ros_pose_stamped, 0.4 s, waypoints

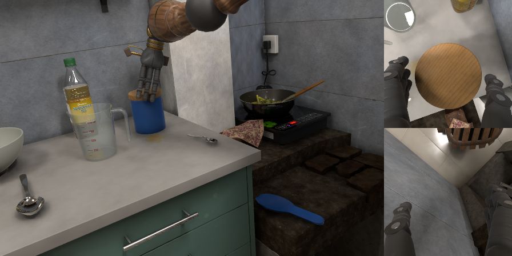R 339 -168 27, 0 0 -100, 0 100 0, 126, tips 0 -75 145, 23 74 147, 0 74 147, -23 74 147. L 406 831 379, -13 33 -93, 93 37 1, 126, tips 0 76 145, 23 -74 147, 0 -74 147, -23 -74 147. Camera -601 413 613, 91 24 -34, 22 -97 -11
right_pose: {position: {x: 0.3395, y: -0.1679, z: 0.0270}, orientation: {x: 0.000, y: 1.000, z: 0.000, w: 0.000}}
right_gripper: {position: 0.1261}
right_thumb: {thumb_x: 0.0000, thumb_y: -0.0753, thumb_z: 0.1451}
right_index: {index_x: 0.0230, index_y: 0.0736, index_z: 0.1467}
right_middle: {middle_x: 0.0000, middle_y: 0.0736, middle_z: 0.1467}
right_ring: {ring_x: -0.0230, ring_y: 0.0736, ring_z: 0.1467}
left_pose: {position: {x: 0.4063, y: 0.8308, z: 0.3794}, orientation: {x: -0.552, y: -0.814, z: -0.104, w: 0.148}}
left_gripper: {position: 0.1261}
left_thumb: {thumb_x: 0.0000, thumb_y: 0.0757, thumb_z: 0.1449}
left_index: {index_x: 0.0230, index_y: -0.0741, index_z: 0.1465}
left_middle: {middle_x: 0.0000, middle_y: -0.0741, middle_z: 0.1465}
left_ring: {ring_x: -0.0230, ring_y: -0.0741, ring_z: 0.1465}

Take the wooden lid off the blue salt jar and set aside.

right_pose: {position: {x: 0.3393, y: -0.1679, z: 0.0270}, orientation: {x: 0.000, y: 1.000, z: 0.000, w: 0.000}}
left_pose: {position: {x: 0.4064, y: 0.8307, z: 0.3774}, orientation: {x: -0.552, y: -0.814, z: -0.104, w: 0.148}}
left_gripper: {position: 0.1219}
left_thumb: {thumb_x: 0.0000, thumb_y: 0.0677, thumb_z: 0.1449}
left_index: {index_x: 0.0230, index_y: -0.0661, index_z: 0.1465}
left_middle: {middle_x: 0.0000, middle_y: -0.0661, middle_z: 0.1465}
left_ring: {ring_x: -0.0230, ring_y: -0.0661, ring_z: 0.1465}
